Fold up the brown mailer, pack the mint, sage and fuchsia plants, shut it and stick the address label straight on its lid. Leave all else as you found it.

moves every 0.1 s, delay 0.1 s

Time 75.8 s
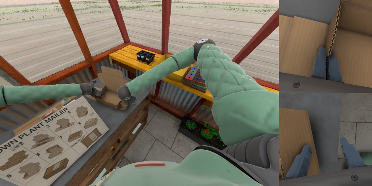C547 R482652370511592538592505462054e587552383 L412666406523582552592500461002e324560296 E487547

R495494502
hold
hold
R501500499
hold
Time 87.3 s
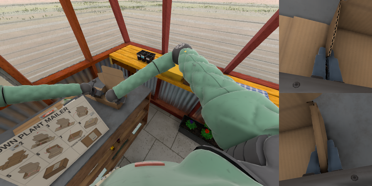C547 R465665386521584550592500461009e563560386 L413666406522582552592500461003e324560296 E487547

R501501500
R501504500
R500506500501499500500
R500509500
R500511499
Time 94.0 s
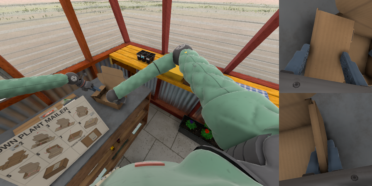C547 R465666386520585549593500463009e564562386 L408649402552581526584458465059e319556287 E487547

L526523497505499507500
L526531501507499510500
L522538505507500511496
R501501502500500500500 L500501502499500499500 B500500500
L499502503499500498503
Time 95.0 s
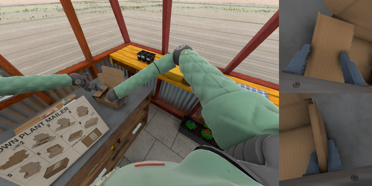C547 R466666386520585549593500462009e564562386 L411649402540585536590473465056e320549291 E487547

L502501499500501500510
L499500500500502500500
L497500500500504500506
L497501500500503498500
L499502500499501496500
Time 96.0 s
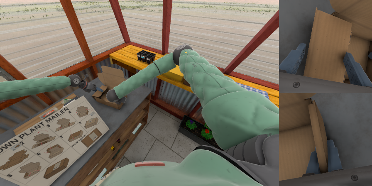C547 R466666386520585549593500462009e565562385 L411652402551580531584461463072e319556288 E487547

hold
hold
L507501498499500502488
L513503498499500504486e510496519
L515506499502500506500
L512510500505499508492
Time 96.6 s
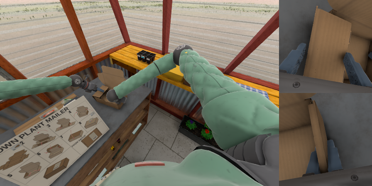C547 R466666386520585548593500462009e565562386 L413653401549582530585463463065e321554290 E487547

L510514502506499509500
L506518505506499510494
L503519508507499514500
L502518508507499516494
Re497502500 L500512506508499518500e514504521
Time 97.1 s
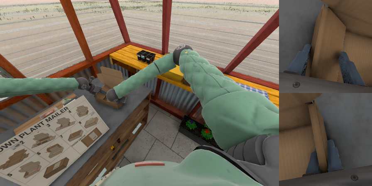C547 R466666386520585548592500462009e564562386 L417661403531586540591485461048e326551300 E487547

Re497502500 L498508504508499517490e512506517
L497505503506500512500
L497503501503500507490
L495502501501500503485
L496502501500500501490
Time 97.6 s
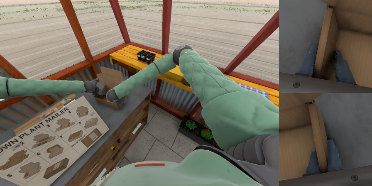C547 R466666386520585548592500462009e564562385 L415665405513586549592508461031e328553303 E487547

L494503502500500501490
L493502503500499502490
L494502502500499501490
L495502502499499500490
L496502502499499499490
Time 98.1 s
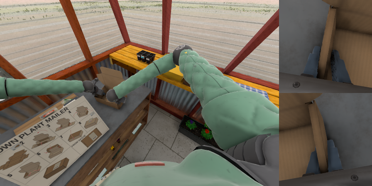C547 R465666386520585548592500462009e564562386 L413664406517587547592503460018e327552303 E487547

L497501501499499499491
L498501501500499500492
L499502500501500501494
L500502500501500501495
L500502500501500501495
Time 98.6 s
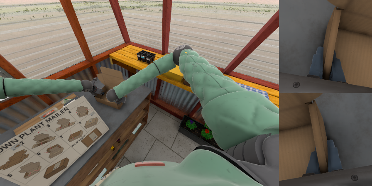C547 R465666386520585548592500462009e564562385 L413664406520587545592500461010e327552302 E487547

hold
hold
L500502500500500501500
hold
hold
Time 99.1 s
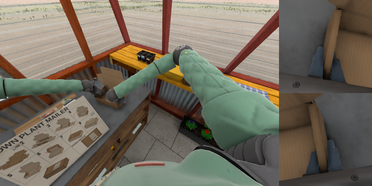C547 R465666386520586548592500462009e564562386 L413664406519587546592500461009e327552302 E487547

L500505500500500501507
L501508499
L501513499
L501517499e507509510
L501514499
L501510499
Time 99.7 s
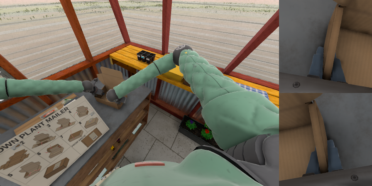C547 R465666386520585548592500462009e564562386 L413667407518587546592501461010e328553303 E487547

hold
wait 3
L501500500501500499521
L501491499
L501486499
L500482496
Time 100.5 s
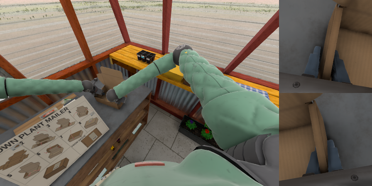C547 R465666386520585548592500462009e564562385 L413665406519587545592501461029e328552302 E487547

Re497503500 L497471487499500501500e496483493
R502501500 L492460479497499501500e492473486
R506500506 L485458478494491500500
R510499514501499500500 L479464482492482499500
R514499520 L473476487492477498500
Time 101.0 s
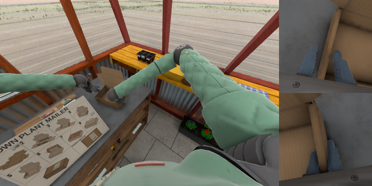C547 R467666387520585548593500462009e565561386 L407648399514590542595499470030e323542294 E487547

R515499522 L470487492494477497500e495496490
R515500522500499500500 L469493493495477497500
R516499523 L469493492495476497540
R515499522 L474495492495477498540
R516499524e508499499 L477494493495477498540
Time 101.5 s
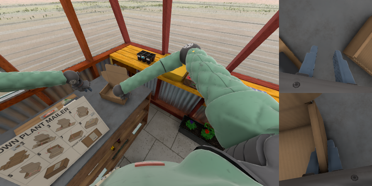C547 R475667401518586548593500464009e576560384 L390643394501594534598492518045e317540283 E487547

R515499521501500500500e507498499 L482495494495477497531e502499503
R513499519e506501499 L483496495495477497500
R512499518e505502499 L483497496496477498500
R510500516e502500500 L481499495496477498500
R507499509e500503500 L478499494496477497500e500506501
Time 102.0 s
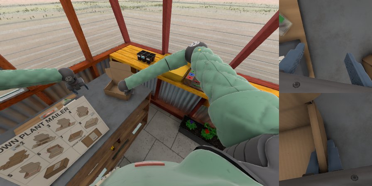C547 R481666410518586549593500464009e581558384 L380641392494596526583491555076e317539281 E487547

Re497505500 L474500493495477497500e500505501
L471500494495477497500e500501501
L470503493496477497500e499506499
L468501493496477497500e499504498
L468502492495477497500
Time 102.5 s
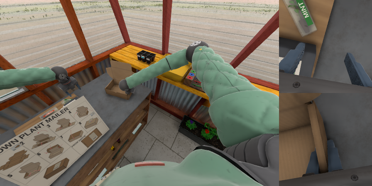C547 R482667412518585549593500464009e582557383 L365643389491599514551492586076e315540277 E487547

L469502493495477498500
L473502494496477498500
L480503495496477497500
L486504495496479497500
L493502497497487499500e504502511
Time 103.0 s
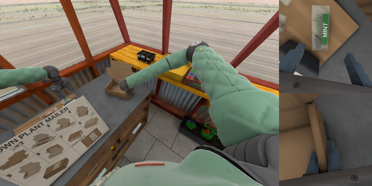C547 R482666412518585549593500464009e583556383 L350644386493600502509499600076e313542274 E487547

hold
hold
hold
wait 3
L502498499
hold
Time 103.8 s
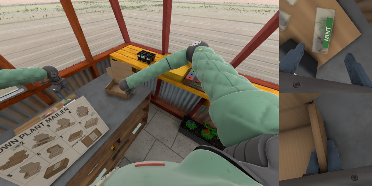C547 R482666412518585549593500464009e583557383 L348646386494600499502501600076e313542274 E487547

hold
hold
R501496499501500500521 L495513497500497500485
R501493499 L489529494500494500500
R500489499 L490536493500495500500e504515512
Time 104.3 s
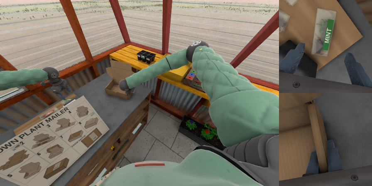C547 R482665412518585549593501464015e583556383 L346652385494600499498501600068e313545274 E487547

R499486496500500500500 L494535495
R496478488497499501500 L498528498501499500500
R493470481495499502500e499487501 L501521498500499500490
R493463480494499502500e500482500 L502510499e505508511
R494463482494500502500e503485499 Le503504511
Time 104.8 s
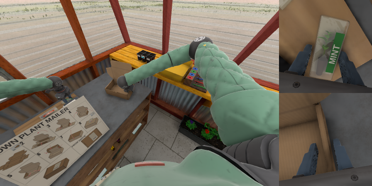C547 R479654406516588545594501465030e584551383 L345666383494600498495501600051e314549277 E487547

R497477490e500493500
R500491496
hold
hold
hold
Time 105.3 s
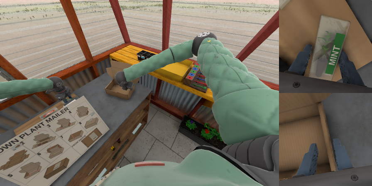C547 R478647403515590541594500465030e586546383 L345667384494600498495501600051e314550278 E487547

hold
L501497498
hold
hold
hold
R507486498497489500500 L501498499500500500497
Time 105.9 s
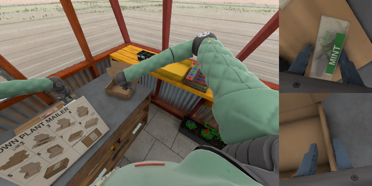C547 R478647403515590541594500465030e586546383 L345666383494600499495501600051e314550277 E487547

R512474497494478499500
R516468496493475499500e528478491
R516469495493475498500e528478490 L501497499501500501497
R515470496493475498500e525483490
R514471497492474498500e526485489 L500496499500500500497
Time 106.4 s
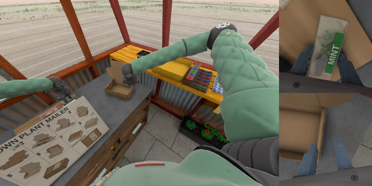C547 R484633401502594535600496504030e599536378 L344666383494600499495500600047e314549277 E487547

R514472500492474498500e525485489 L501481500
R515476503494475499500e523492489 L503468502500502500500
R515477509497474501500e524496489 L511464519500508500500
R515481512499474502500e522502490 L523471535500516501500
R515485518500474503500e522503490 L536478539501521501500
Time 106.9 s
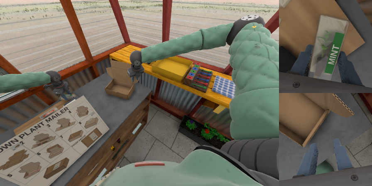C547 R492619405488597523583498555030e619529370 L349653392494600500507500600047e316545282 E487547

R514488520500474503500 L544484531501523501500
R512487521501473504500 L550485522501524501500
R512486519501474504500 L552487514501525501500e519496533
R513487518501474503500e511509495 L553489508500524500500e519496532
R513487518501476503500e507508497 L555490506500524500500e519499531
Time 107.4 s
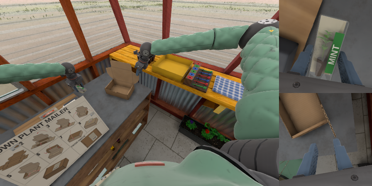C547 R499613415472595513547501588030e629531363 L375646402493600504550500587047e324541296 E487547

R508492512501485502500 L555492504500524500500e519500529
R503497504500494501500 L557494503500525500500e522501532
L555495502500524500500e523501532
L556495500500525500500e524503532
L556496500500525500500e525502531
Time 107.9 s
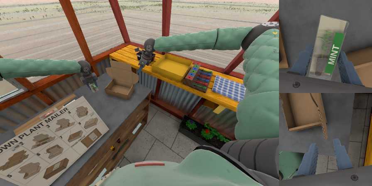C547 R500612419469595509535502594030e631533362 L402644404495600506581500559047e331539306 E487547

L556496500500524500500e527504532
L557497501499524500500e529506533
L557498501499524500500e531505533
L557500501500524499500e532506532
L556500502500524499500e536507533
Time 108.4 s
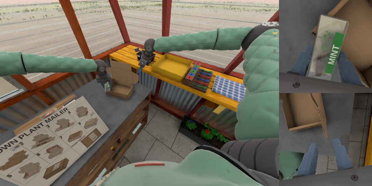C547 R500612419469595509535502594030e631532362 L432643405498600507599501517047e344539321 E487547

R500498498 L555501504500523500500e538508533
L555502505500523500500e539512532
L554504507500524500500e542514532
L550511509499523500500e541517529
L530523510500513500500e531523521
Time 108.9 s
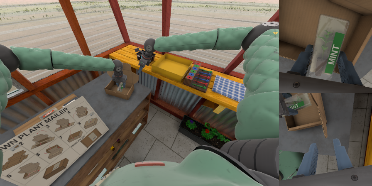C547 R500611418469595509535502594030e631533362 L462646408501600506596501472047e363541337 E487547

L510537507500504499500e519531513
L501541504e513532508
L499537501
L499527499
L499514499
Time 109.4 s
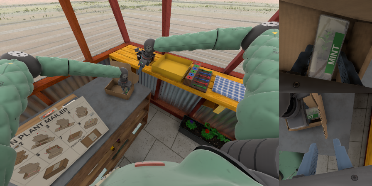C547 R500612418469595509535502594030e630532362 L468665411502600505594500465047e372553343 E487547

L499505499
hold
L500499499501500500500
hold
hold
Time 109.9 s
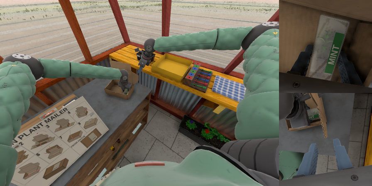C547 R500612418469595509535502594030e630533362 L468668411501600506594501465047e373556343 E487547

hold
hold
R498498499
R497498498
hold
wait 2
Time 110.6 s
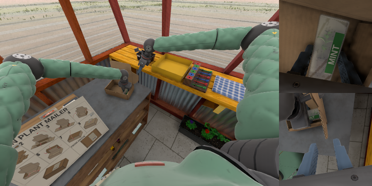C547 R500612418469595509535502594030e630533362 L468668411501600506594501465047e373556343 E487547

L499499499500500500507
hold
hold
hold
L499488497
L497468496e497486499
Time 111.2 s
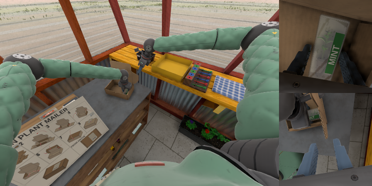C547 R500612418469595509535502594030e630532362 L468667411501600506594501465054e372555343 E487547

L493453492e491476495
L488450486501500499500e481476488
L476457481e473481482
L458477478501499499500e462491473
L444489477502499499500e457495467
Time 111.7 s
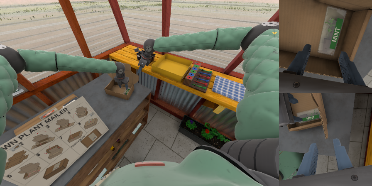C547 R500612418469595509535502594030e630533362 L462647406502600507594500465054e363543337 E487547

L440497476e457500464
L442497476501500499500e460501463
L441497474e458502458
L443495473502499500522e462502457
L444495472502499500500e464502455
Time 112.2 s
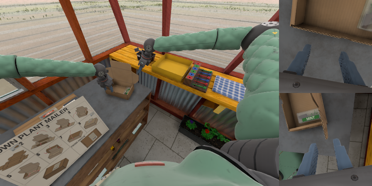C547 R500612418469595509535502594030e631533362 L431644394504599510594499466054e338540315 E487547

L443495470502499500500e465503451
L444494469502499499500e467503448
L447496467502499499500e471505448
L447495466503499499500e473506444
L449496466503499500500e476509443
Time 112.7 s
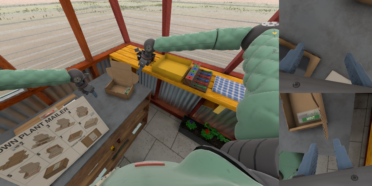C547 R500612419469595510535502594030e631533362 L398642376506599515595500468076e314540277 E487547

L449497464503499500500e478509439
L449497463503499499500e481509436
L451499464504498499500
L451501464504498499500
L450503463504498499500
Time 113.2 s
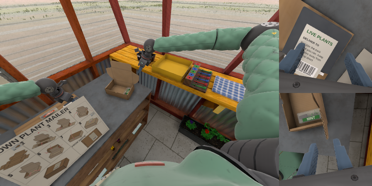C547 R500612419469595510535502594030e631533363 L373641360507597521595500470076e305545247 E487547

L450504464504498499500
L449506465504498499500
L450508467505498499500
L449512467505498499500
L460511474504498499500e507510464
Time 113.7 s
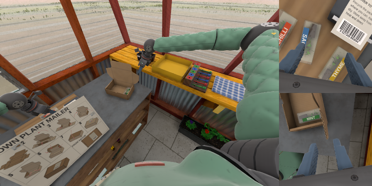C546 R500612419469595510535502594030e631533363 L342646340509595531596500473076e305555204 E487547

L481505487e503506487
L496500497
hold
hold
hold
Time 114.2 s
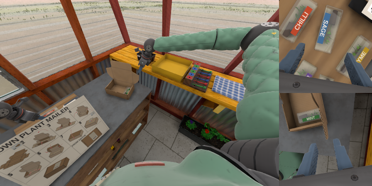C546 R500611420469595509535502594030e631533364 L334648335509594533597500475076e306556199 E487547

L505508514500503500486
L510519528500505500500
L510528529500504501500
L507531519500503501500
L504527508
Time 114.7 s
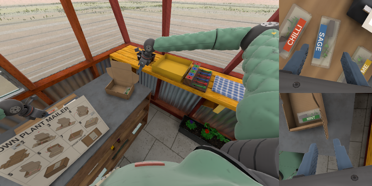C546 R500611420469595509535502594030e631533364 L337656344510594532595500470062e304554213 E487547

L502520501
L501509498
hold
L501498499
L501498500500500500489
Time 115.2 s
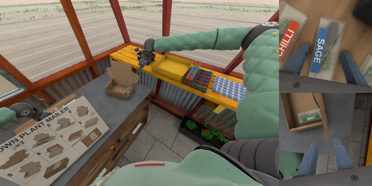C546 R500611419469595510535502594030e631533363 L338665346511594532595500468062e304555219 E487547

hold
hold
hold
hold
hold
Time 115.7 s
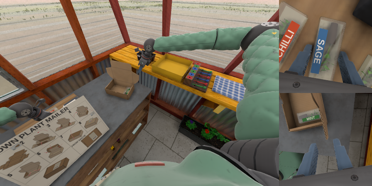C547 R500611419469595509535502594030e631533363 L338665346511594532595500468051e304555219 E487547

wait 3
L501499499
hold
hold
L501498500
hold
L501498499501500500497
L501498499
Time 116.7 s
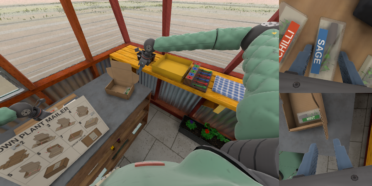C547 R500611419469595509535502594030e631533363 L338665346511594533595500468051e304555219 E487547

hold
L501498499500500500497
hold
L501498499500500500497
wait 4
L501495500
L501481500
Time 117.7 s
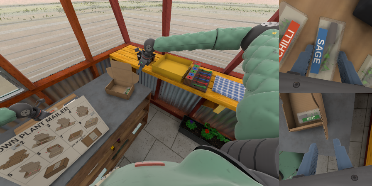C547 R500611419469595509535502594030e631533363 L337665346511594533595500468047e304555219 E487547

L501465501
L501454509
L503449519
L519457529499500500500e497489532
L536471533e499487548
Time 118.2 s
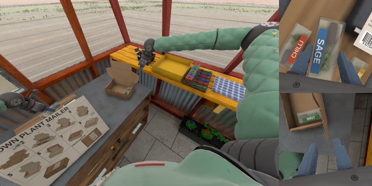C546 R500611420469595510535502594030e631533364 L340644354511594533595500468047e304553220 E487547

L548481536e500486556
L552490532e502490557
L555492530e505491560
L556495528e508493562
L556498527e511494563
